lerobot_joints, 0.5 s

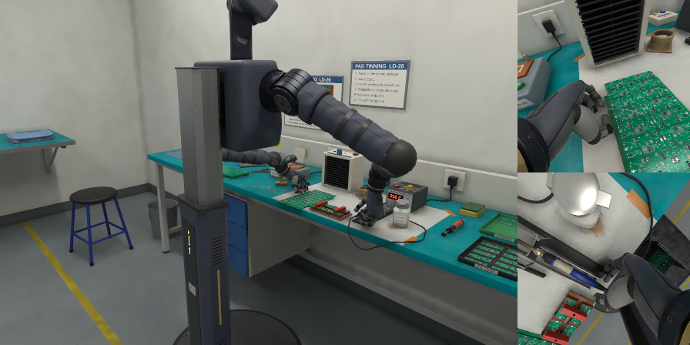R joints 33 57 -65 102 67 -64 129, 422 -224 41, -1 76 -64, 0 -64 -76, 30, tips 14 23 125, 24 69 126, 6 67 126, -10 42 58, -22 40 52. L joints 10 34 -37 92 24 -38 53, 518 175 -2, 5 -42 -91, -99 -13 0, 7, tips 18 -31 106, 18 -63 108, 6 -43 74, -10 -40 66, -21 -39 59. Torso joints 757. Base. Camera -665 -1005 579, 59 76 -28, 79 -62 -1
{"right_j1.pos": 33.5, "right_j2.pos": 57.5, "right_j3.pos": -64.9, "right_j4.pos": 102.0, "right_j5.pos": 67.4, "right_j6.pos": -64.3, "right_j7.pos": 128.6, "right_grip.pos": 31, "right_thumb_x.pos": 14.4, "right_thumb_y.pos": 22.8, "right_thumb_z.pos": 125.0, "right_index_x.pos": 23.6, "right_index_y.pos": 68.8, "right_index_z.pos": 125.7, "right_middle_x.pos": 6.1, "right_middle_y.pos": 67.0, "right_middle_z.pos": 125.9, "right_ring_x.pos": -9.9, "right_ring_y.pos": 41.5, "right_ring_z.pos": 58.2, "right_little_x.pos": -22.0, "right_little_y.pos": 40.2, "right_little_z.pos": 52.4, "left_j1.pos": 10.4, "left_j2.pos": 34.5, "left_j3.pos": -36.5, "left_j4.pos": 91.6, "left_j5.pos": 23.9, "left_j6.pos": -37.9, "left_j7.pos": 52.7, "left_grip.pos": 7, "left_thumb_x.pos": 17.7, "left_thumb_y.pos": -30.9, "left_thumb_z.pos": 106.4, "left_index_x.pos": 18.0, "left_index_y.pos": -62.7, "left_index_z.pos": 107.7, "left_middle_x.pos": 6.0, "left_middle_y.pos": -43.0, "left_middle_z.pos": 74.4, "left_ring_x.pos": -9.8, "left_ring_y.pos": -40.3, "left_ring_z.pos": 66.2, "left_little_x.pos": -21.0, "left_little_y.pos": -39.5, "left_little_z.pos": 59.2, "t1.pos": 756.7, "forward.pos": 0.0, "left.pos": 0.0, "turn_left.pos": 0.0}

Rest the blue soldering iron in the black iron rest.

{"right_j1.pos": 33.8, "right_j2.pos": 59.7, "right_j3.pos": -64.0, "right_j4.pos": 103.4, "right_j5.pos": 69.1, "right_j6.pos": -64.8, "right_j7.pos": 127.7, "right_grip.pos": 40, "right_thumb_x.pos": 15.4, "right_thumb_y.pos": 18.7, "right_thumb_z.pos": 124.2, "right_index_x.pos": 23.3, "right_index_y.pos": 74.6, "right_index_z.pos": 125.1, "right_middle_x.pos": 6.6, "right_middle_y.pos": 75.2, "right_middle_z.pos": 125.0, "right_ring_x.pos": -9.8, "right_ring_y.pos": 40.2, "right_ring_z.pos": 64.2, "right_little_x.pos": -20.8, "right_little_y.pos": 38.6, "right_little_z.pos": 59.6, "left_j1.pos": 10.4, "left_j2.pos": 35.4, "left_j3.pos": -35.9, "left_j4.pos": 94.4, "left_j5.pos": 24.2, "left_j6.pos": -40.2, "left_j7.pos": 53.2, "left_grip.pos": 13, "left_thumb_x.pos": 16.7, "left_thumb_y.pos": -25.9, "left_thumb_z.pos": 107.4, "left_index_x.pos": 17.0, "left_index_y.pos": -67.6, "left_index_z.pos": 107.7, "left_middle_x.pos": 5.7, "left_middle_y.pos": -43.3, "left_middle_z.pos": 74.0, "left_ring_x.pos": -9.9, "left_ring_y.pos": -40.5, "left_ring_z.pos": 65.4, "left_little_x.pos": -20.7, "left_little_y.pos": -39.5, "left_little_z.pos": 59.3, "t1.pos": 756.7, "forward.pos": 0.0, "left.pos": 0.0, "turn_left.pos": 0.0}
